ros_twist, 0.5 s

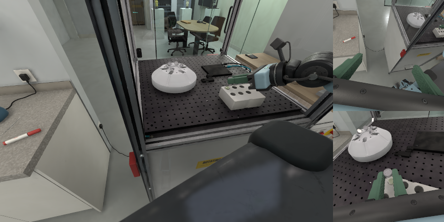R 380 -472 1186, 85 19 -50, 21 -98 0, 18. L 196 310 1459, 61 -47 -63, -61 -79 -1, 110. Base. Head -29 42. Camera 111 -40 1431, 65 -35 -67, -48 -88 0

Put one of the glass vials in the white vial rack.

right_twist: {linear: {x: 0.000, y: 0.000, z: -0.004}, angular: {x: 0.00, y: 0.00, z: 0.00}}
right_gripper: {position: 0.033}
left_twist: {linear: {x: 0.000, y: 0.000, z: 0.000}, angular: {x: 0.00, y: 0.00, z: 0.00}}
left_gripper: {position: 0.110}
cmd_vel: {linear: {x: 0.000, y: 0.000}, angular: {z: 0.000}}
head: {pan: 0.00, tilt: 0.00}
